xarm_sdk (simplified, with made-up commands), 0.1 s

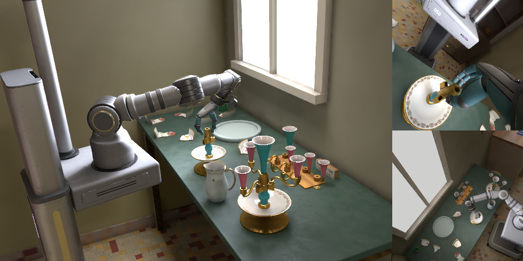R 461 84 167, 0 0 -100, -93 35 0, 29, tips 12 18 104, 20 59 105, 5 60 105. Base. Camera -256 -1151 761, 44 81 -38, 86 -50 -7
arm.set_servo_cartesian([461.3, 84.1, 166.7, -179.9, -0.1, -110.8])
arm.set_gripper_position(304)
arm.move_thumb(12.0, 18.1, 104.0)
arm.move_index(20.2, 59.4, 104.9)
arm.move_middle(5.3, 59.7, 105.1)
base.move(0.0, 0.0, 0.0)

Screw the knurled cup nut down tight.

arm.set_servo_cartesian([461.7, 84.7, 167.0, -179.8, -0.2, -111.1])
arm.set_gripper_position(290)
arm.move_thumb(12.6, 20.2, 104.0)
arm.move_index(20.2, 57.9, 104.9)
arm.move_middle(5.3, 57.7, 105.1)
